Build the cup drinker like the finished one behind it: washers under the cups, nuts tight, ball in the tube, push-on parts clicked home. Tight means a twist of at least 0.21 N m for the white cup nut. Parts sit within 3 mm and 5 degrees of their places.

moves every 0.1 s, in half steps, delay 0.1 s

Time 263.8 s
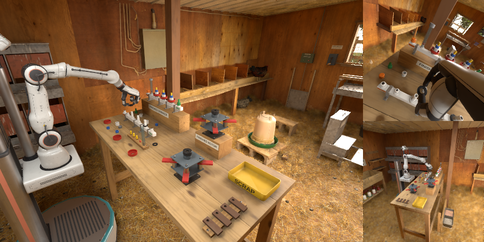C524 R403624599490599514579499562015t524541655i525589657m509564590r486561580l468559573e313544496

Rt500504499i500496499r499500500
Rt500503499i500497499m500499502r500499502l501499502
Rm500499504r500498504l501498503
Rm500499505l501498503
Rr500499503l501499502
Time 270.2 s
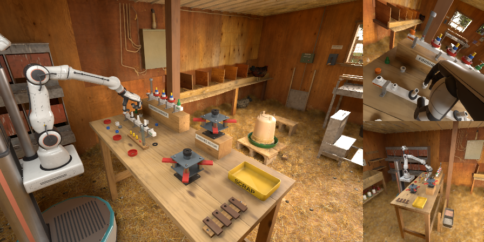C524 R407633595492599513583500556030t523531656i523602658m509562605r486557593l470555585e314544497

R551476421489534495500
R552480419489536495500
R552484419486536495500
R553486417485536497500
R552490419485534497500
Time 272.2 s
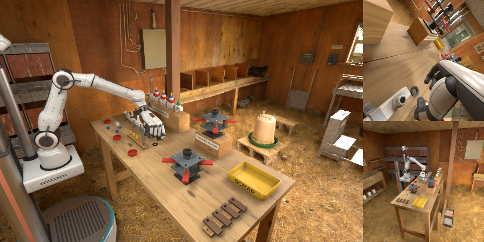C524 R455654520489598483586501449030t523531656i523602658m509562605r486557593l470555585e343553506

R498512499
R498504499
hold
hold
hold
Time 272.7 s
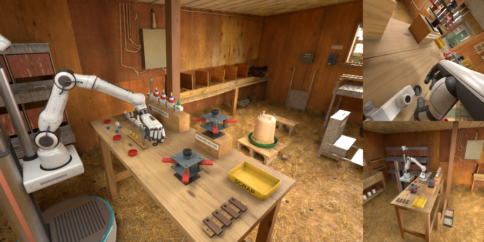C524 R456660519489598482586500449030t523531656i523602658m509562605r486557593l470555585e344553507

hold
R502508504t500501500i500499500
R506520509t500503499i500497499m500500498r500500499l501500498
R505524506t500502498m499500500r500500501l501500500
R502516501t500501500i500499500r500500501
R498506499t500502500i500498499m500500498r500501498l500501498
Rt500499501m500500501r500501500l500500501
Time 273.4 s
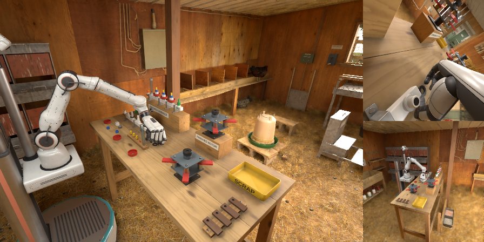C524 R457664521489598482586500449027t523533655i523600657m509562605r486557593l470555584e347555508

Rt500501500i501496499m500500499r500500499l500500499
Rt501504499i500498500m500500502r500499502l500500501
Rt501503499i501495500
Rt501506499i500495500r500500501
Ri500495500
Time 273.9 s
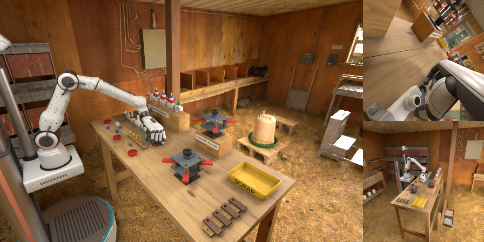C524 R457664521489598482586500449021t524536655i524596656m509562605r486557594l469556584e347555508

Ri500495500
Rt500502500i500495500
Rt500502500i501495500
R498500499t500499500i500499499
Rt500502499i500497498m500500497r500500497l501500498
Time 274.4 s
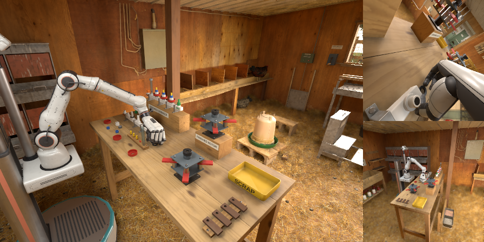C524 R457664521490598482586500449014t524540655i525590657m509562605r486557594l469556584e347555508

Rt500503498i500496498m500499495r500500496l501501496
Rt501505498i501495498r500500496
Ri501495499m500500495r500500496l501501496
Rm500500495r500500496l501501497
Rm500500496r500501496l500501497
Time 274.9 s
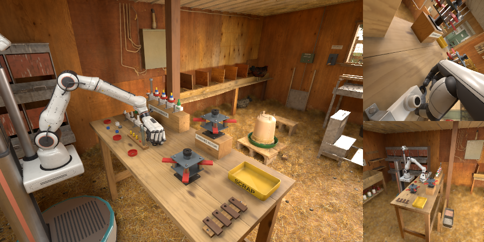C524 R457665521490598482586500449014t524540654i525590656m509561601r486557590l470557580e347555508

Rm500500496r500501496l500501497
R498498499m500500496r500501496l500501497
R498490499m500500496r500501496l500501497
R498480499m500501497r499501497l500501497
R498468499
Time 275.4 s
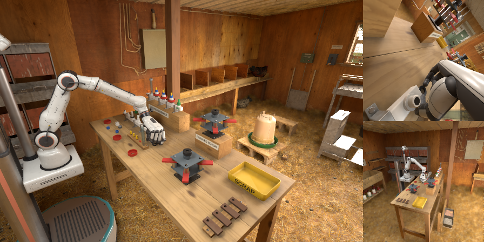C524 R457664521489598482586500449014t524540654i525589657m509561592r486558583l469559575e347555508

R496458502500498500500m500502498r499502498
R493446510500494500500
R486436520500488500500
R475426536500478500500
R463420552500470500500
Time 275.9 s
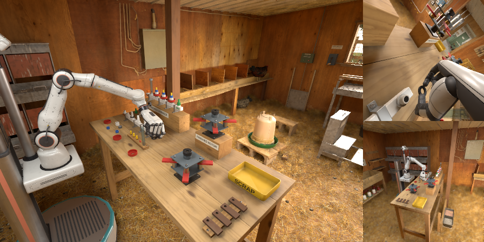C524 R455652523491598481588500453015t524540654i525589657m509563590r485560580l469560573e341552506

R454426565502462501500
R451432573502456501500
R447442575502454501500
R445448581502452501500
R443454585502450501500
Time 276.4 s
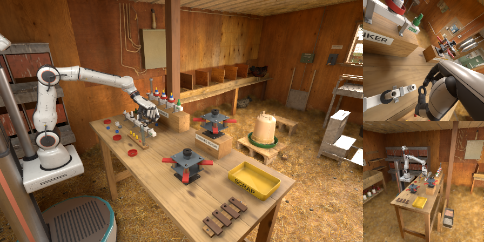C524 R444632541498598479599499488015t524540654i525589657m509563590r485560580l469560573e325546501

R442460586502450501500
R440468585502448501500
R442474586503448502500
R443480585503450502500
R447488580503452502500
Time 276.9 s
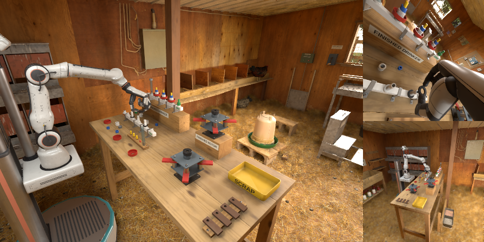C524 R429622565509597479593499537015t524540654i525589657m509563590r485560580l469560573e315544497

R459500562503462502500
R475508536503476502500
R487512518503488502500
R494512508503494502500
hold
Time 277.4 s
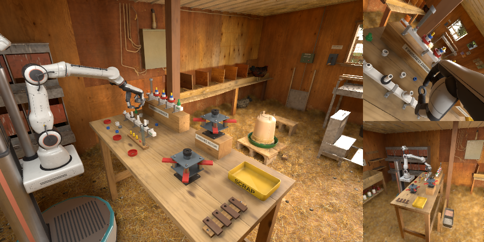C524 R420622580514598483578500563015t524540654i525589657m509563590r485560580l469560573e313544496

hold
hold
hold
hold
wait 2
R498506496506500492500
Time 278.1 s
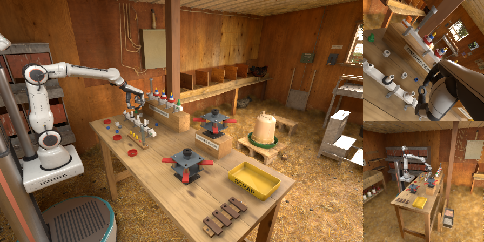C524 R419623580513598484577500563015t524540654i525589657m509563590r485560580l469560573e313544496

R496516495512500486500
R495536494511500488500
R496552495507500490500
R500550497
R498534499
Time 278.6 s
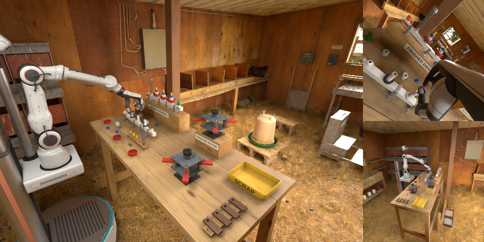C524 R419632580522597491577488563015t524540654i525589657m509563590r485560580l469560573e310544493

R498520499
R498512499
R503506500
R506504502
R506504502497500505500
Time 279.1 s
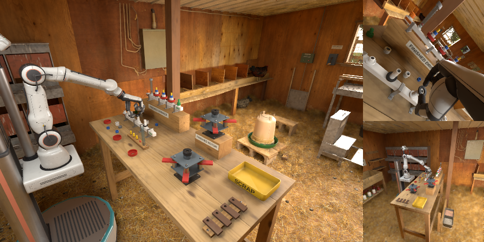C524 R420637580522597491577488563015t524540654i525589657m509563590r485560580l469560573e311544494

R503502500492500511500
R500502500491500513500
R500504500490500510500
hold
R498498499499500502500
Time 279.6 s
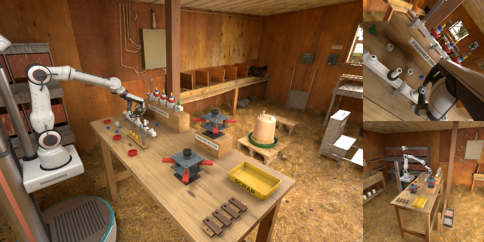C524 R420638580514598484577499563015t524540654i525589657m509563590r485560580l469560573e315545498

hold
hold
R500516497
R500532497
R498536499
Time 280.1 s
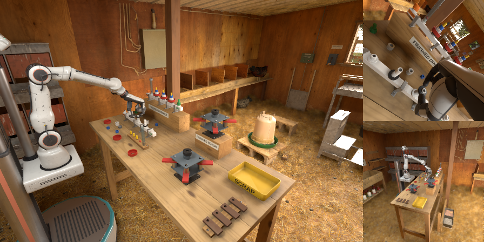C524 R420639580513598484577500563015t524540654i525589657m509563590r485560580l469560573e316545499

R498528499
R498520499
R500516497
hold
Rt501504499r500501499
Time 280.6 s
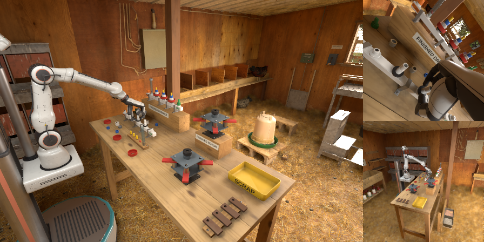C524 R420647580513598484577500563015t524540654i525589657m509563589r485560580l469560573e318545501

Rt501505499i501495497r500501500
hold
Rt500504499i500496498
Rt500502499i500499500
R500498497t500500499i500501501
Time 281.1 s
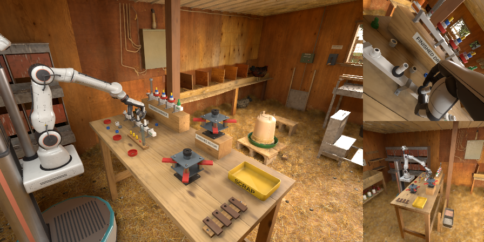C524 R420647580514598484577500563016t525539655i525589656m509564589r486561580l469560573e318545501

Rt500499500i500502501
Rt500497500i500503500
Rt500496500i500503500
Rt499494500i499507500m500499502r500499502l500499502
Rt499498500i499506499m500499508r500497505l500500504
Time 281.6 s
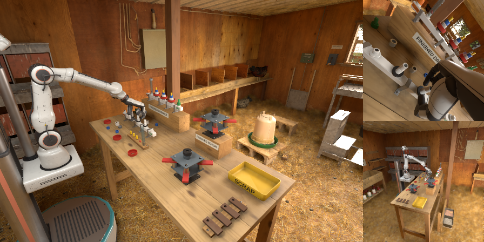C524 R420647580513598484577500563021t525536655i525593657m509563589r486561580l469559573e318545500

Rt499500500m500499508r500496506l501497507
Rt500502500m500499515r500498508l500499504
R498504499m500501512l501497505
Ri500499500m500503513r500501505l501498504
Rm500502512r500500503l501498504
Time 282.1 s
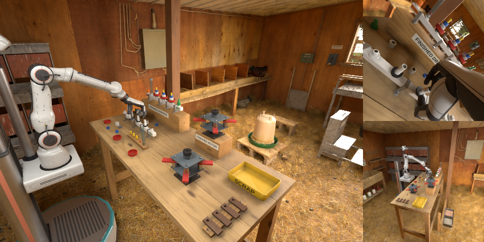C524 R420645580514598484577499563023t524536655i524598656m509561601r486557590l469556581e317545500

Rm499502512r500500503l501500503
Rm499502512
R500500497
R501482498
R501464498m500502507
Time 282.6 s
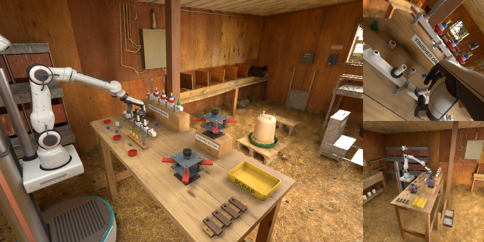C524 R419644580514598484577499563022t524536655i524597656m508562612r486557594l470555585e317545500

R501448498m500500501
R498454499m500499497
Rm500499495
Rm500498495
Rm500499497
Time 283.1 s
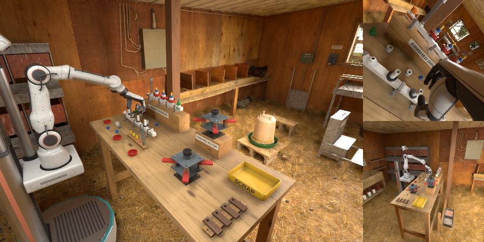C524 R420636580514598484577500563022t524536655i524597656m509562611r486557594l470555585e315545498

Rm500499497
Rt500498503i500503505m500500501
Rt500488514i500516516m499502519
Rt500470521i504534521m498527551
Rt499459517i505542513m499570563
Rt499465506i508530503m502582543
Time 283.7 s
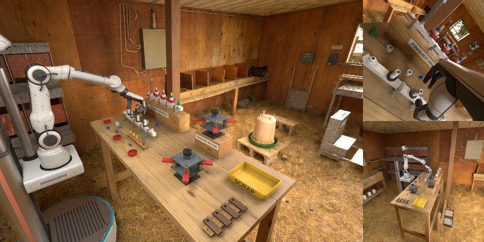C524 R420636580513598484577500563049t524521670i524618674m507566635r486557594l470555585e315545498

Rt498481499i507513499m502549514
Rt498492498i504504499m502524500
hold
Rm500506500
R498486496t500506501i500493501m500491500
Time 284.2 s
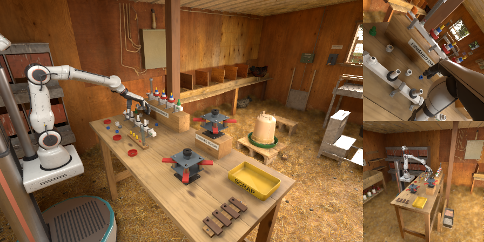C524 R420636580513598484577500563136t521485675i533648677m509648678r486557594l470555585e315545498

R497462493t500511501i500488501m500488500
R489448485502496501500t500512501i501488500m500489500
R478450472502492504500t500512500i501490500m500489500
R468464455504486505500t500511500i500489500m500488500
R456484440507482507500t500511500i500488500m500488500
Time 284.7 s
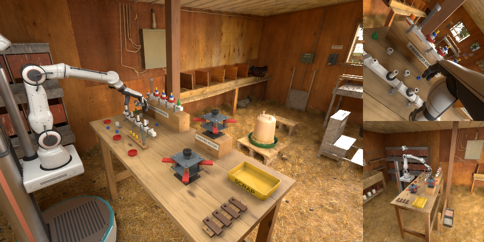C524 R417626577513598485575500566113t522499677i534633678m509634678r486557594l470555585e310544494

R448504427509480509500t500512500i500489500m500488500
R445522425507478507500t500499500i500501500m500499500
R442538425506478509500t500504500i500499500m500498500r500500499l500500499
R446546428505480511500t500501500i500498500m500497500r500501500l500500501
R449556430504480512500t500504500m500495500r500500501l500500501
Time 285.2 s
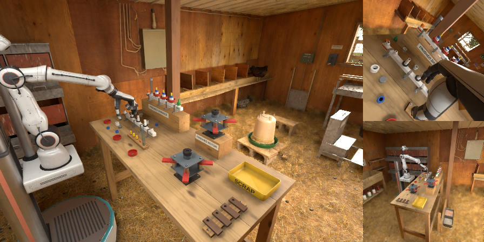C524 R403629560510599494561498579091t522510677i534623678m509622678r486557594l470555584e293546483

R453560435504480512500t500504500i500496500m500496500r500500501
R458564441503482510500i500496500
R464566450501486508500t500502500i500499500m500498500r500500499l500500499
R472558463500490507500t500507499i500496499m500496499r500500497l501501497
R483544479500494507500t500501500i500499500m500499500r500500499l501500500
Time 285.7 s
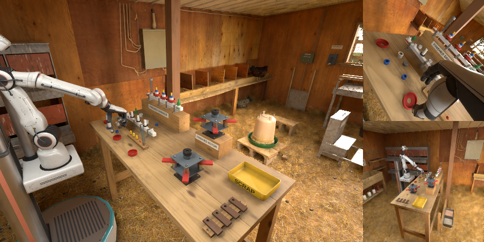C524 R390645543503600500546499589080t522516677i534617678m509616678r486557594l470555585e284547484

R494530488m500502500r500500501
R498518496
R500510497m500501500
hold
hold
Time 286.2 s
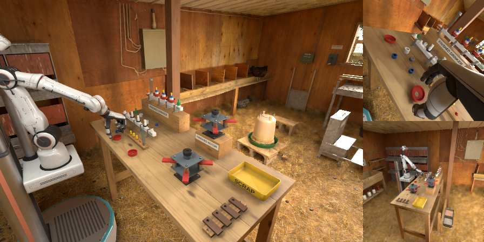C524 R388653540500600500544500590078t521517677i534616678m509616678r486557594l470555585e286547486

hold
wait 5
R502500501
hold
hold
hold
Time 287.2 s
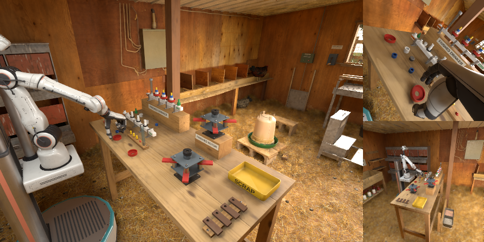C524 R388653540500600500544500590078t521517677i534616678m509616678r486557594l470555585e287547486

R500512503t500505500i500495500m500495500
R501524508t500504500i500498500m500498500r500500499l500500499
R501526506t500501500i500499500m500499500r500500499
R499520502t500501500i500498500m500499500
Rt500507499i500495499m500495499r500500498l500500498
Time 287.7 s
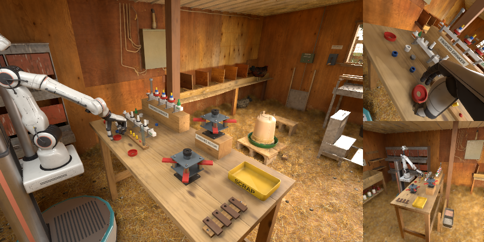C524 R388658542500600500544500590072t522520677i534613678m509614678r486557593l470555584e290546486

R500502500t500501500i500499500m500499500r500500501l500500501
Rt500507500i500497500m500497500r500500499l500500499
Rt500501500r500500501l500500501
Rt500504500i500495500m500495500
Rt500504500i500495500m500495500
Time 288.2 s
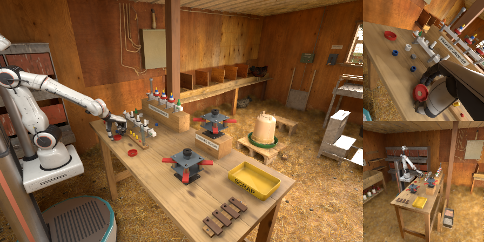C524 R388658542500600500544500590061t522526677i534608678m509609678r486557593l469555584e290546487

Ri500495500m500496500
Rt499504500i500495500m500496500
Rt499504500i500495500m500495500
Rt500500499i500499500m500501500
Rt501506499i499498499m500499499r500500499l501500499
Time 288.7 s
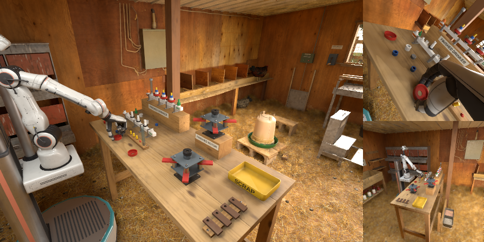C524 R388658542500600500544500590052t521529677i534602678m509603678r486557593l469555584e290546487

Rt501512498i499496499m500496499r500500496l501501496
Rt501515498i499493499m500493499
Rr500500496l501501496
Rt501514498i499491499m500492498r500500496l501501497
Rr500500496l501501497
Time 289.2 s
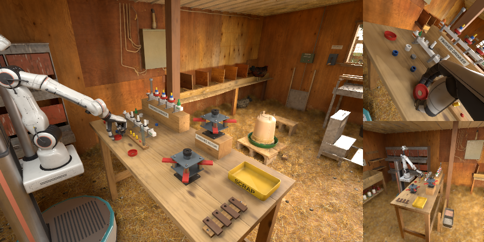C524 R388658542500600500544500590050t521531676i534602678m509603678r486557588l470557579e290546487

Rt501515497r500501496l500501497
Ri499493498r500501496l500501497
R500496500
R502484501r499501497l500501497
R504470505
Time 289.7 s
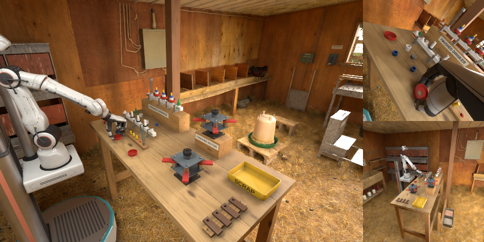C524 R388658542500600500544500590050t522531677i533601678m509603678r486558583l470558575e290546487

R515458518500506500500r499502498l500501498
R526450533500512500500
R537442545500514500500
R543436554500516500500r500502498
R545432558501518498500
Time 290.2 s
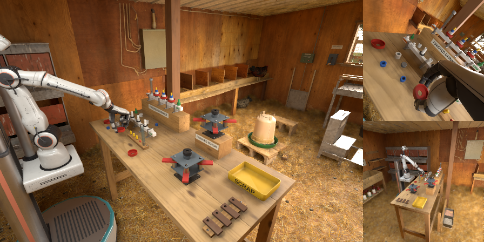C524 R395645550500600500552501586050t522531677i533601678m509603678r486560580l469559573e290546485

R545432558501518498500
R543434557501518498500
R545434558501520498500
R545436558503520500500
R545440558503518500500
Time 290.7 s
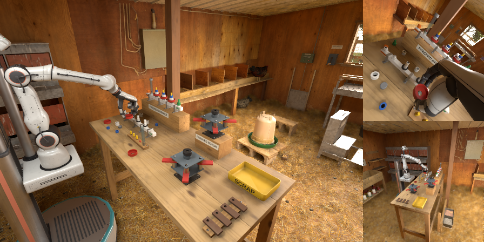C524 R407626566500600499566501575050t522531677i533601678m509603678r486561579l469559572e300544487

R541444556501518498500
R537452548501516498500
R526464536501512498500
R518476523501508498500
R511488512
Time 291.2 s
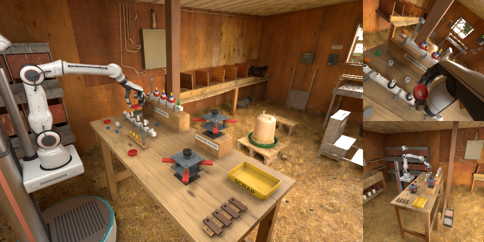C524 R417614579499600499577501564050t522531677i533601678m509603678r486561579l469559572e311544494

R505496506501502498500
R500498503
R500498500
R500498497501500498500
hold
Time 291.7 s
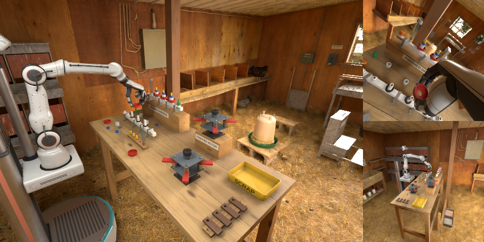C524 R418613581500600500578500563050t522531677i533601678m509603678r486561579l469559572e313544495

hold
hold
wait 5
R496504495503500495500
R494516491510500490500
R492536490511500488500
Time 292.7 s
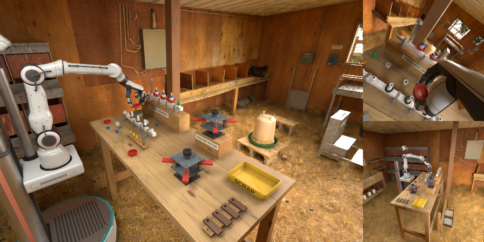C524 R418614581503600502577497563050t522531677i533601678m509603678r486561579l469559572e311544494

R492552490511500488500
R496556495
R497550498502500497500
R500536500
R498526499
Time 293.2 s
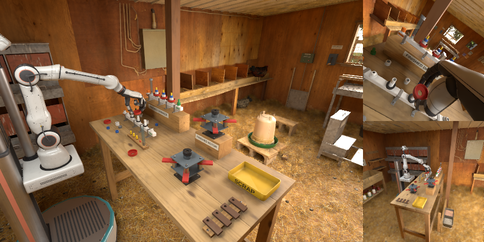C524 R417627580510599508577488563050t522531677i533601678m509603678r486561579l469559572e307544491

R500516497
R498510499
R503506502
R505504503499500502500
R505502503495500507500
